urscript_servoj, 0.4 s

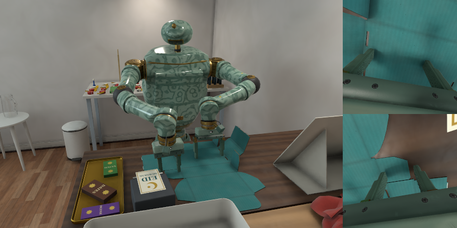R joints 91 18 -81 54 111 -100 66, 659 -156 21, 1 7 -100, 0 -100 -7, 58. L joints 97 15 -98 85 100 -90 100, 572 37 16, 19 0 -98, -1 -100 0, 106. Torso joints 206. Base. Camera 1383 -303 518, -92 19 -34, 21 98 0
servoj([1.5862, 0.3163, -1.4212, 0.9351, 1.9371, -1.7470, 1.1478]) # right
rq_move(121) # right
servoj([1.6880, 0.2621, -1.7135, 1.4797, 1.7400, -1.5788, 1.7367]) # left
rq_move(8) # left
set_torso([0.206])
set_base([0.000, 0.000, 0.0000])

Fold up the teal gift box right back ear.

servoj([1.5702, 0.2975, -1.4182, 0.8935, 1.9176, -1.7264, 1.1156]) # right
servoj([1.6630, 0.2550, -1.7200, 1.4572, 1.7173, -1.5584, 1.7194]) # left
set_torso([0.205])
set_base([0.000, 0.000, 0.0001])
